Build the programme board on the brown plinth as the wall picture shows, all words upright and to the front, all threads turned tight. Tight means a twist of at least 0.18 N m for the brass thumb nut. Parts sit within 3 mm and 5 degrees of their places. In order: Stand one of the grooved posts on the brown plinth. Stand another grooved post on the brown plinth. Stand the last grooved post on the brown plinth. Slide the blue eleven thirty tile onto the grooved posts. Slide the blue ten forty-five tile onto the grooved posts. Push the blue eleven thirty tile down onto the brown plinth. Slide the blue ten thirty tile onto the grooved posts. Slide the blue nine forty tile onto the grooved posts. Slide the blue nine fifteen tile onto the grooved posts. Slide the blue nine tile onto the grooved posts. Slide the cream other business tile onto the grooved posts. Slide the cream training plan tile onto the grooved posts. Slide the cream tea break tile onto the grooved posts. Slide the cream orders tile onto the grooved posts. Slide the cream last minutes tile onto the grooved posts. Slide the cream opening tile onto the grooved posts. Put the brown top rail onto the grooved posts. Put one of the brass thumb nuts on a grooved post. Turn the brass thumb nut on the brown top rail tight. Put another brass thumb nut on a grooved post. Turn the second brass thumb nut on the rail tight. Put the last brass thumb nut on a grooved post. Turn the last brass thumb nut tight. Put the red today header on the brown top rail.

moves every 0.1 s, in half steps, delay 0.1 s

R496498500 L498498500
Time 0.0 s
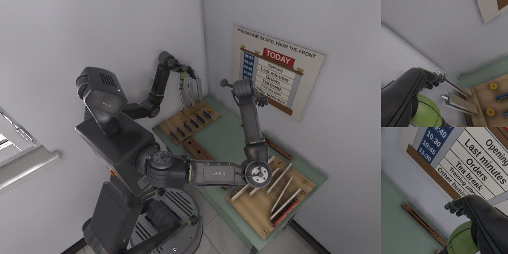C547 R546665415500600501567500574096t515488623i521606624m504606625r487607622l472604602e532662335 L474678499500600500433500426096t515512623i521394624m504394625r487393622l472396602e418690463

R498492500 L498492500
R498480500e500482502 L498480500e500482500
R496462498e500466500 L496464498e500466500
R496450500e500456502 L496450498e502454500
R496446500e500454504 L496448500e502452502
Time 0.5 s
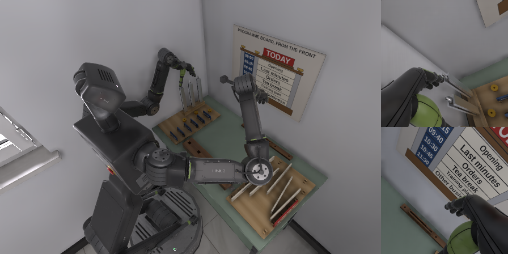C547 R546657415500600501567500574096t515488623i521606624m504606625r487607622l472604602e533656336 L474670499500600500433501426096t515512623i521394624m504394625r487393622l472396602e418683464

R498448500e500454504 L498450500e502452502
R498456500e500458502 L498456500e500458500
R496460500e500460500 L498458498e500460500
R496464498e500464498 L496466498e498466498
R496476498e498474496 L496478500e496476496
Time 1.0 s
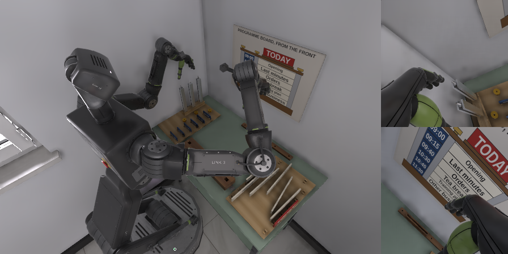C547 R546647415500600500567500574096t515488623i521606624m504606625r487607622l472604602e533644336 L474659499500600500433500426096t515512623i521394624m504394625r487393622l472396602e418672464

L496492500
hold
hold
hold
hold
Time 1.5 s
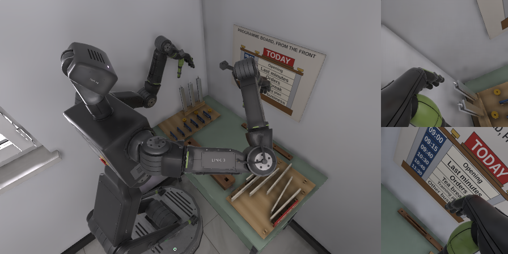C547 R546646415500600501567500574096t515488623i521606624m504606625r487607622l472604602e532643335 L474659499500600500433500426096t515512623i521394624m504394625r487393622l472396602e418671463

hold
R496500500500500502500
R492504503500498504500
R488508503503496508500e499500494
R484514504503496512500e499500490
R482518506504496516500e499502490
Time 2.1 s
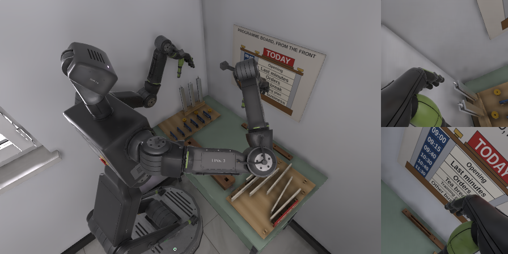C547 R544648416494600502565503576096t515488623i521606624m504606625r487607622l472604602e532643334 L474659499500600500433500426096t515512623i521394624m504394625r487393622l472396602e418670463

R477522506504496522500e499502488
R473524507507496525500e498502484
R471524507507496529500e498502480
R466524505509496533500e498500476
R464524506510500539500e497500472
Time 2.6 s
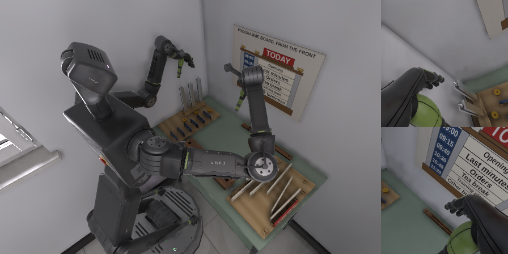C547 R536655418469595507560514579096t515488623i521606624m504606625r487607622l472604602e532643328 L474659499500600500433500426096t515512623i521394624m504394625r487393622l472396602e418671463

R464520504510504543500e495502472
R464514504513506547500e495500470
R466510503515510553500e495496468
R470502505514516557500e493500467
R469482513514522563500e496492476
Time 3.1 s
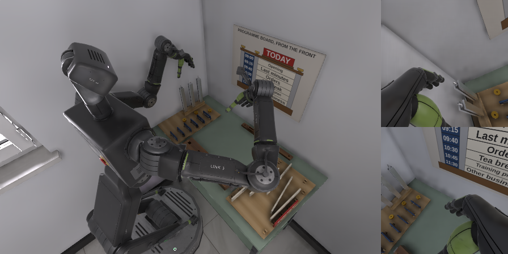C547 R525658420427564523554535576096t515488623i521606624m504606625r487607622l472604602e530643320 L474659499500600500433500426096t515512623i521394624m504394625r487393622l472396602e418670463

R462458526513528571500e498486484
R451430537508532580500e501482494
R446410544503534588500e504472504
R452404543496534597500e504472504
R468404537488534604500e505470506
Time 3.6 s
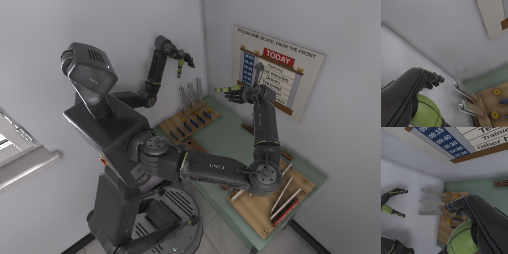C547 R514637431412502548537567564096t515488623i521606624m504606625r487607622l472604602e531637318 L474659499500600500433500426096t515512623i521394624m504394625r487393622l472396602e418671463

R485410534483532608500e502472500
R501420532479532613500e502472500
R515434531473532615500e502470500
R525450528469528618500e500470500 Le500500502
R528460523467526618500e498466502
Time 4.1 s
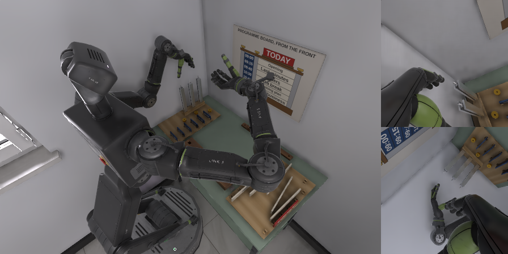C547 R519615442473444578457580542096t515488623i521606624m504606625r487607622l472604602e531628317 L474659499500600500433500426096t515512623i521394624m504394625r487393622l472396602e417670463

R530476521465524616500e498466498
R540488518467526618500e498470500
R552496521469532618500e499468506
R568504521471540615500e499464512
R574514517473546611500
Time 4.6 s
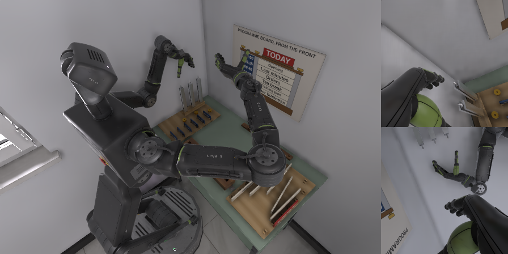C547 R535615447541476588414522546096t515488623i521606624m504606625r487607622l472604602e530619318 L474659499500600500433500426096t515512623i521394624m504394625r487393622l472396602e417670464

R569526505474550607500
R558536492478552603500
R546542481480552598500
R535546472481552592500e493462511
R525544465482554586500e491460509
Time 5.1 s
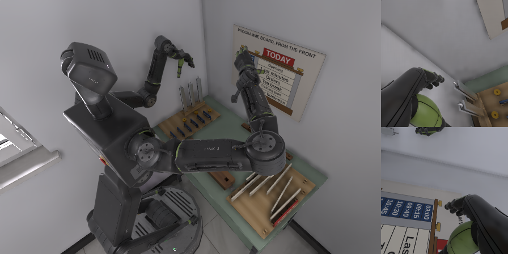C547 R553630442564556552462465585096t515488623i521606624m504606625r487607622l472604602e529609321 L474659499500600500433500426096t515512623i521394624m504394625r487393622l472396602e417670463

R514542460484554578500e491464507
R506540455485552572500e490468505
R497534454486552564500e490468503
R493530452488550557500e488470503
R487524453487546550500e488472503
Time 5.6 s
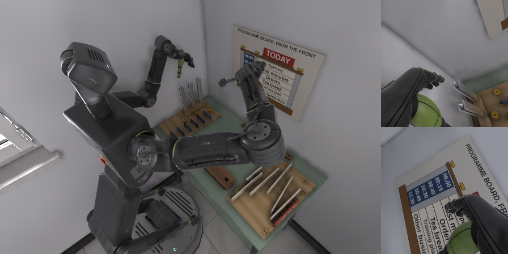C547 R553641430536591520523471593096t515488623i521606624m504606625r487607622l472604602e526600321 L474659499500600500433500426096t515512623i521394624m504394625r487393622l472396602e417670464

R486520455488542543500e490476503
R484514461490538537500e492478503
R485510465489534531500e492482503
R485506469490528525500e492484503
R486504475492522519500e494488503
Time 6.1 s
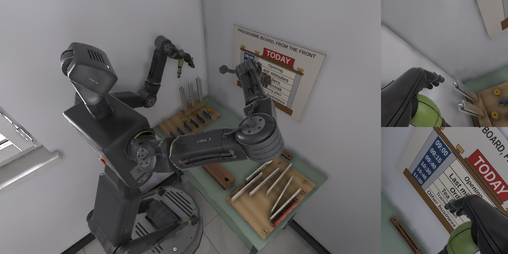C547 R548646418505600502561495579096t515488623i521606624m504606625r487607622l472604602e524595321 L474659499500600500433500426096t515512623i521394624m504394625r487393622l472396602e418671464

R488502481495518515500e496490502
R491500487497512510500
R493498495
R496498498498502500500
hold
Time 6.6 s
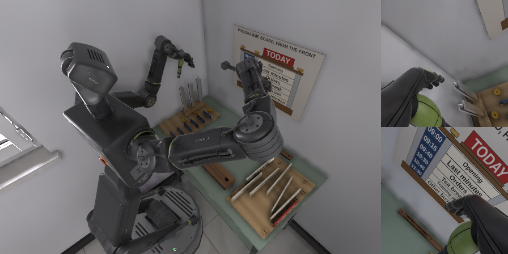C547 R547647415499600499567501574096t515488623i521606624m504606625r487607622l472604602e523594320 L474659499500600500433500426096t515512623i521394624m504394625r487393622l472396602e417670464

hold
hold
hold
R496496500
R494494501
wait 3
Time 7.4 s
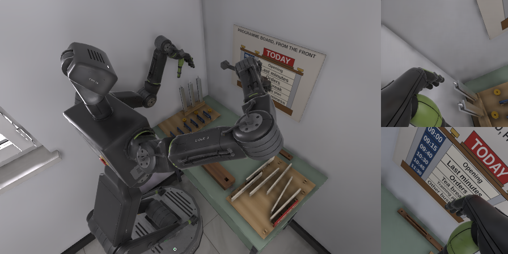C547 R546647416499600499567501574096t515488623i521606624m504606625r487607622l472604602e523594321 L474659499500600500433500426096t515512623i521394624m504394625r487393622l472396602e417670464

B500499500
B498494500
B494485501
B491474502
B488465503
R505500487 B486458503
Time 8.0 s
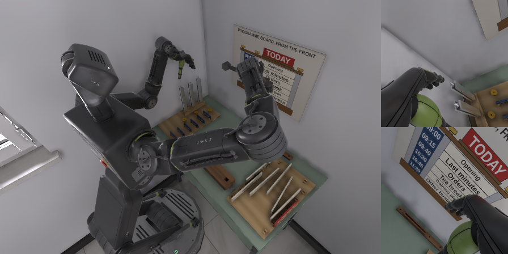C547 R549646410500600499567501574096t515488623i521606624m504606625r487607622l472604602e528594311 L477659493501600500433500425096t515512623i521394624m504394625r487393622l472396602e422670454

B483452503
B482447503
B481444504
B480443504
B480443504
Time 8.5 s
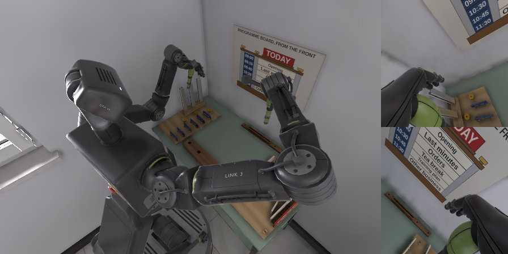C547 R565647382499600499566501575096t515488623i521606624m504606625r487607622l472604602e544594286 L492659464500600500435500424096t515512623i521394624m504394625r487393622l472396602e436670427

B481445504
B482449503
B484454503
B487460503
B489468502
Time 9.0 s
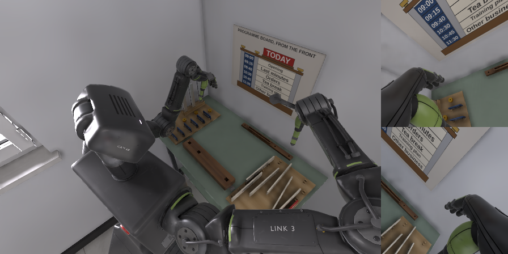C547 R578647360499600500565501576096t515488623i521606624m504606625r487607622l472604602e558593264 L503659441500600500435500424096t515512623i521394624m504394625r487393622l472396602e448670403

B492477501
B495487501
hold
hold
hold
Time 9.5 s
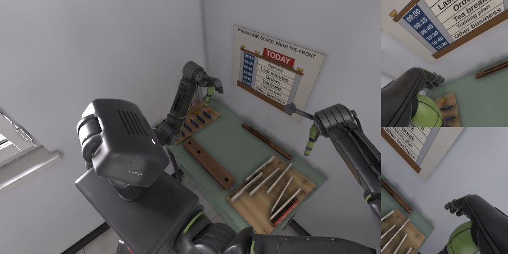C547 R582647354499600499565501576096t515488623i521606624m504606625r487607622l472604602e562593258 L507659435500600500436500423096t515512623i521394624m504394625r487393622l472396602e451671397

hold
hold
hold
hold
hold
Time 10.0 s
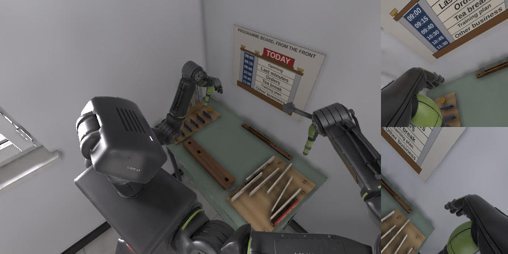C547 R582647353499600499565501576096t515488623i521606624m504606625r487607622l472604602e562594258 L507659434500600500436500423096t515512623i521394624m504394625r487393622l472396602e452670397

hold
L496498500
L500492498502500500500e497496506
L508482499506502497500e488486519
L512472501510504495500e473476535
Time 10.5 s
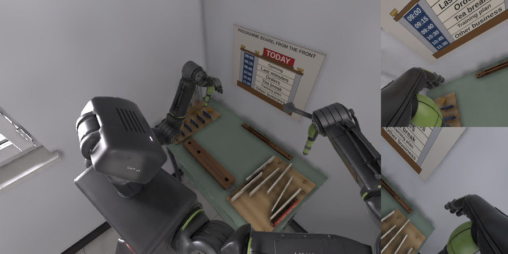C547 R582647353499600499565501576096t515488623i521606624m504606625r487607622l472604602e562594258 L508657434501600502435502424096t515512623i521394624m504394625r487393622l472396602e451669399

L514472499512506495500e463466548
L512476497510506495500e451458555
L506488495504504498500e443450556
L498502496498500500500e441448550
R498498498 L488516499492498503500e438450544
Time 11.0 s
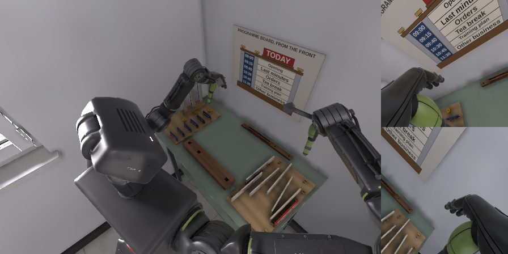C547 R582647353499600499565501576096t515488623i521606624m504606625r487607622l472604602e562594258 L511654434503600508433508427096t515512623i521394624m504394625r487393622l472396602e437657413

L480522504490496503500e445458534
L476520504490494503500e454466525
L480512502492494503500e471478515
L490506501e490492505
L496500500498500500500e500498500
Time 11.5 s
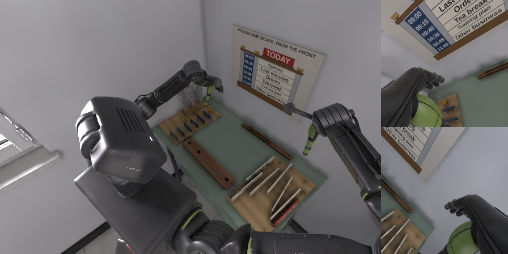C547 R582647353499600499565501576096t515488623i521606624m504606625r487607622l472604602e562594257 L507658434500600501436500423096t515512623i521394624m504394625r487393622l472396602e427650418

Le500498500
hold
hold
hold
Li501500500r500511501l500502501
Li502500500m501500500r500542494l502524507
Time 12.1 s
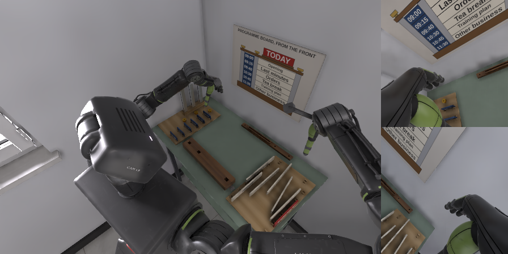C547 R582647353499600499565501576096t515488623i521606624m504606625r487607622l472604602e562594258 L507659434500600500435500424096t515512623i521394624m504394625r487393622l472396602e426650419

Li502500500m502500500r502563467l506554496
Lr503550448l507561468
Ll505538455
Ll501511465
Ll500500486
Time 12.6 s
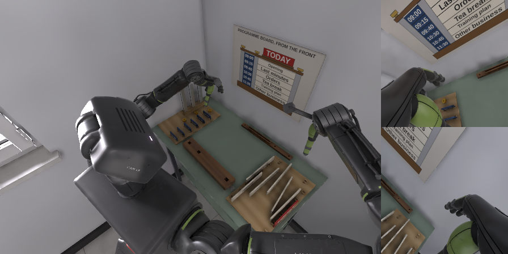C547 R582647353499600499565501576096t515488623i521606624m504606625r487607622l472604602e562594257 L507659434500600500435500424096t515512623i523394624m506394625r490460572l479463570e426650419

Lr500500495l501500495
Rm500498500 Ll501499497
Ri498500500m500481499r500489501l500498501 Ll500499497
Ri496500500m500456485r500458494l502476507 Ll500499499
Ri495500500m502445462r502437467l506446496
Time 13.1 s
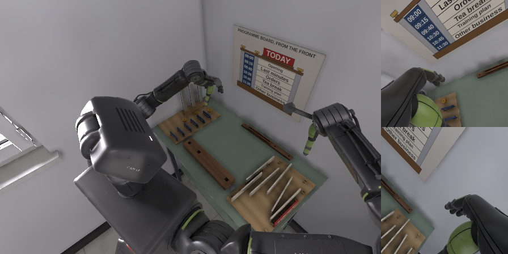C547 R582647353499600499565501576096t515488623i520606624m504594625r487599622l472602603e562594257 L507659434500600500435500424096t515512623i523394624m506394625r490460566l479461560e426650419

Rm502459456r503450448l507439468
Ri498500500m502483469l505462455
Rl501489465
Rm500499494l500500486
Rt500501500i500499500m500500496r500501495l500501494 Lt500499500i501501500m500501500
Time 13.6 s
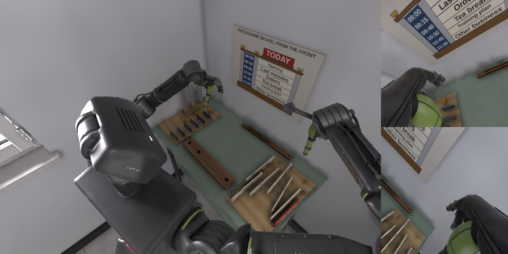C547 R582647353499600499565501576072t515488623i515605624m506544577r490540571l478538563e562594257 L507659434500600500435500424096t515512623i523394624m506394625r490460566l479461560e427650419

Rt500505501i500496501 L488500503t500488501i500515501m500512500
Rt500506501i500495501 L473502509500498498500i500515501
Rt500508501i500491501r500500499 L450510519498490496500t500486501i500513500m500512500
Rt500507501 L425522530493480493500t500489500i500511500m500512500
Rt500506500i500494500 L407530539490468485500t500488500i500512500m500512500
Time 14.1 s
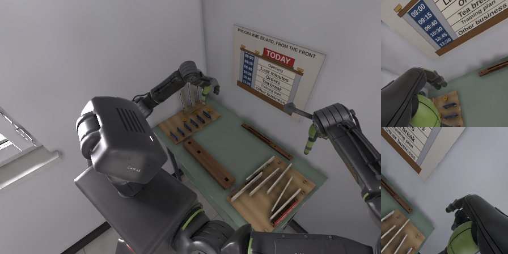C547 R582647353499600499565501576059t515496624i516596625m506544575r490541566l478539560e562594257 L500660437502600499439500420074t515498625i524411625m506408625r490460566l479461560e417653419

Rt500505500i500495500 L398534544488456479500t500487500i500512500m500512500
Rt500504500i500495500 L398536546487448475500t500488500i500505500m500512500
Rt499505500i499494500 L402538546489444473500t500491500i500505500m500505500
Ri499494500 L404540546493444471500t500498500m501505500e396520468
Rt500504500i500495500 L406542547497444470500t500502500i501500500m501501500e398510464
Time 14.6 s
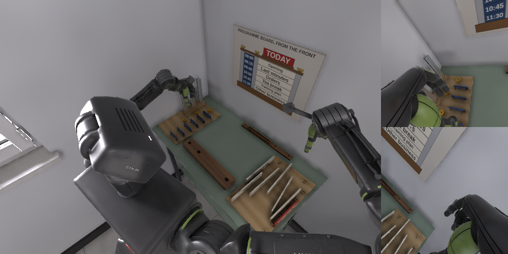C547 R582647353499600499565501576047t515504625i515588625m506544575r490540566l478539560e562594258 L474670449526597495480500402042t515481625i523425625m506424625r490460566l479461560e388662413

Rt500504500i500495500 L411542551499444470500t500497499i500502499m500504499r500499499l500500499
Rt500504500i500495500 L415544551501444472500t500500499i500501500m500501500r500499500
Rt500504500i500495500 L419550554505444471500t500496500i500503500m500502500r500500499
Rt500504500i500495500 L427552557509444473500t500496500i500503500m500502500r500500497l500500497
Rt500504500i500495500 L440556562510448475500t500495500
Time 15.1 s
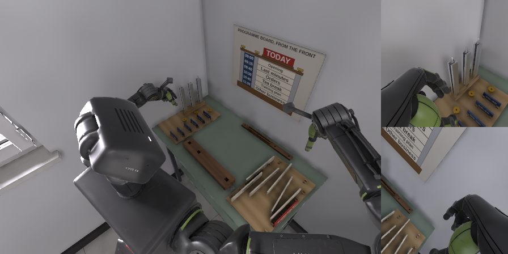C547 R582647353499600499565501576037t515510624i515579625m506544575r490540566l478539560e562594258 L450684466550584520537500407036t515478624i524428625m506428625r490460565l479461558e368665402

Rt500504500i500495500 L460560566510456479500t500501500i500499500m500499500r500500501l500500501
Rt500504500i500495500 L488556565509468485500l500500502
Rt500504500i500495500 L518550559505480493500
Rt500504500i500495500 L534538543l500500501
Rt500505500i500495500 L537524527502498500500
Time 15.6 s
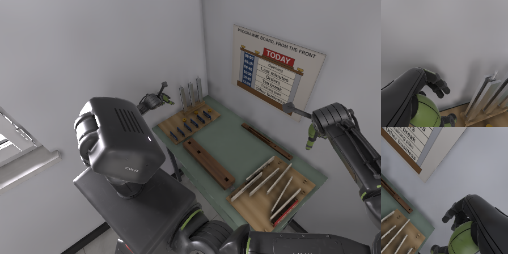C547 R582647354499600499565501576027t515516624i515572625m506544574r490540566l478539560e562594258 L448698484552576538559499419037t515479624i524427625m506427625r490460566l478461559e378676400

Rt500505500i500495500 L525510514
Rt500505500i500495500
Rt500505500i500495500 L502498498
Rt500505500i500495500
Rt500505500i500495500
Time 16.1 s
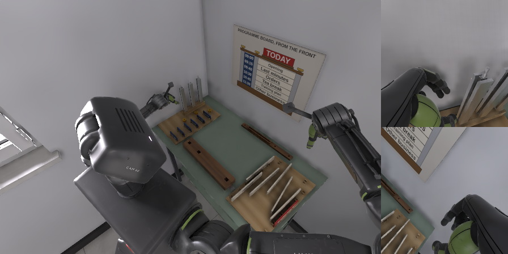C547 R582647353499600499565501576016t515523625i515564626m506544574r490540566l478539560e562594258 L451700486553576538559500419037t515479624i524427625m506427625r490460566l478461560e382678401

Rt500505500i500494500
Rt500505500i500494500
Rt500505500
Rt500505500i500497500
R500498496t500505500 L498494496
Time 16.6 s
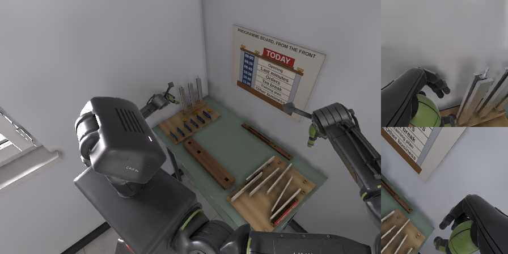C547 R582647353499600499565501576005t515531625i516557626m506544574r490540566l478539560e562594258 L452700486552576538559500419037t515479624i524427625m506427625r490460566l478461560e382678401

Rt500505500
Rt500502499i500498499
Rt500505498i501494498m500500498r500500498l500501498
Rt500503500i500501500m501500500r500499500l501500500
Ri500502501m500500501 L500498500
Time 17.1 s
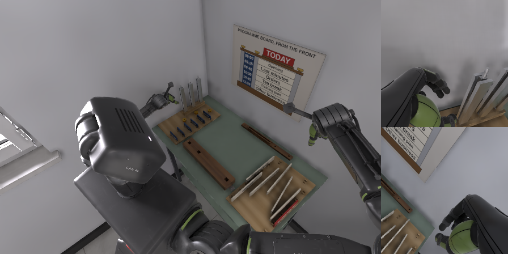C547 R582647353499600499565501576000t515537623i517553625m506544573r490540565l478539559e562594257 L451700485552576538559500419037t515479624i524427625m506427625r490460566l478461560e381678401

Rt500500501m500500501r500500501l500500501 L506502503
L515506509
L526510516
L532516519
L536518521498500500500e542500514
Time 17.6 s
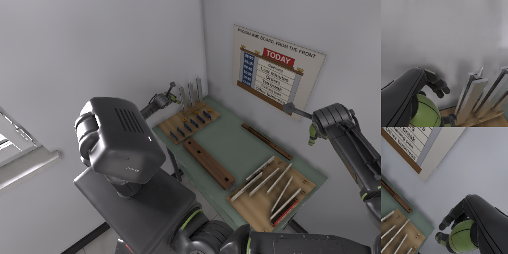C547 R582647353499600499565501576000t515537624i516556626m506544574r490540566l478539560e562594257 L456702488553576538559500419037t515479624i524427625m506427625r490460566l478461560e388679402

L534516521e540498514
L524510516e533502507
L515506511
L506500503
hold
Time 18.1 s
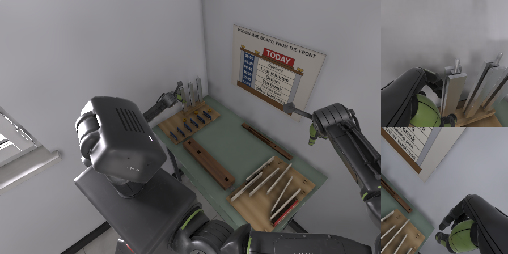C547 R582647353499600499565501576000t515537624i516556626m506544574r490540566l478539560e562594257 L463706493552577537559499419037t515479624i524427625m506427625r490460566l478461560e396679404

L498498498
Lt500496500i500504500m500505500
hold
L500498498t500496500i500504500m500505500
Lt500497500i500504500m500505500
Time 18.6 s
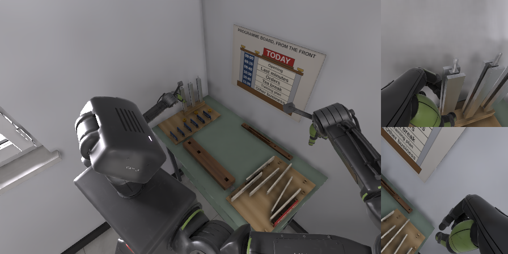C547 R582647353499600499565501576000t515537624i516556626m506544574r490540566l478539560e562594257 L463706493552576538559499419029t515475624i524431625m506431625r490460566l478461560e396679404

Lt500497500i500504500m500505500
Lt500497500i500504500m500505500
Lt500497500i500504500m500505500
Lt500497500i500504500m500505500
Lt500501500i500504500m500500499
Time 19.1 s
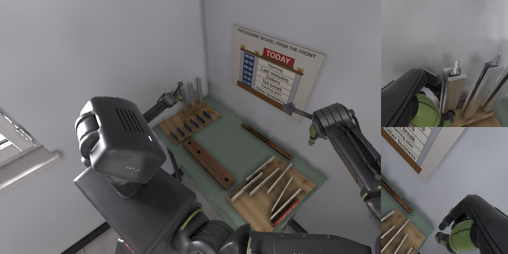C547 R582647353499600499565501576000t515537624i516556626m506544574r490540566l478539560e562594257 L463706493552576538559499419020t515472624i524437625m507438626r490460566l478461560e396679404

Li500505500m500499499
Lt500497499i500501499m500503499
Lt500490498i499502499m500506499r500500499l501500499
Lt501484496i499504498m499508498r500500497l501500497
Lt501484496i499506498
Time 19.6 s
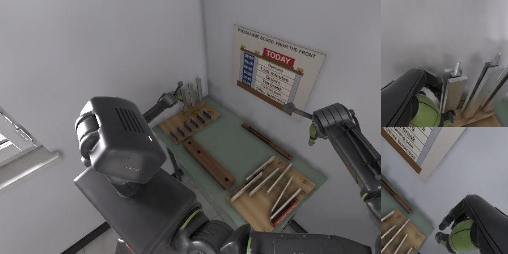C547 R582647353499600499565501576000t515537624i516556626m506544574r490540566l478539560e562594257 L463706493552576538559499419018t515472624i524439625m507439625r490460565l479461558e396679404

Lt501486496m499508497r500500497l501500497
Lr500500497l501500498
Ll500500498
Lr500500497l500500498
hold
L500494498r500499497l500499498
L498480498
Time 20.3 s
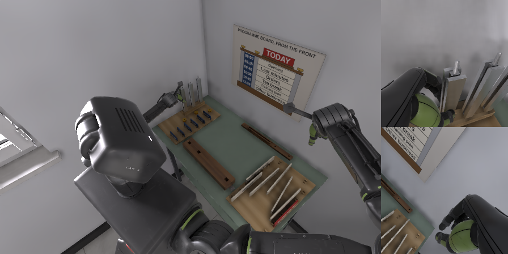C547 R582647353499600499565501576000t515537624i516556626m506544574r490540566l478539560e562594257 L463706493552577537559499419017t515471624i524439625m506439625r491460559l479461553e396679404

L498462498
L500446498r499499498l500499499
L501442490500502500500
L509448471
L519460446500506500500r500498499l500499499
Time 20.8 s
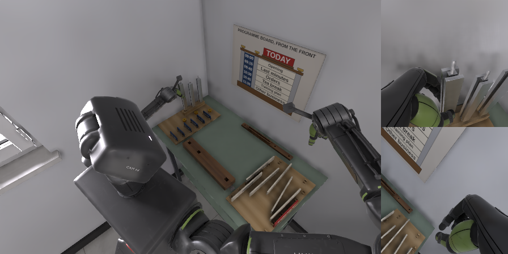C547 R582647353499600499565501576000t515537624i516556626m506544574r490540566l478539560e562594257 L464694491552577537558499419017t515471624i524439625m506439625r490458556l478459552e395677406

L530472417500514498500e481506490
L536478396500522498500e471506487
L541486385500534500500e464506485
L543490383500544500500e462504484
L545492385500550500500e462500486
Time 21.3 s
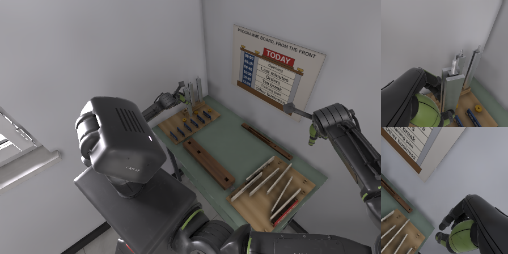C547 R582647353499600499565501576000t515537624i516556626m506544574r490540566l478539560e562594257 L474689463560576523536499407017t515471624i524439625m506439625r490457556l478458551e387678402

L545494385500554500500e467496489
L545496383500554500500e473496493
L547494383500554500500m500509496e483496496
L547494383500554500500e492496501
L547494385500554498500e502498504
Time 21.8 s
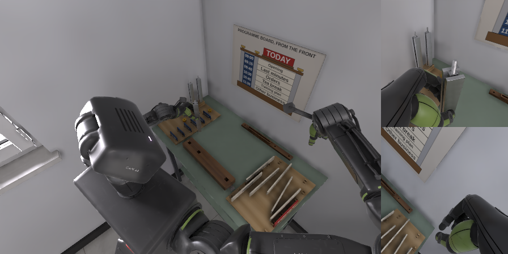C547 R582647353499600499565501576000t515537624i516556626m506544574r490540566l478539560e562594257 L488688427563577488483499401017t515471624i524439625m506439625r490457556l478458551e381678400

L547494385500554498500e513502505
L549492385500554500500e525504508
L549494385500554500500e537506508
L549494385500552500500e545510510
L549496383500550498500e557514506
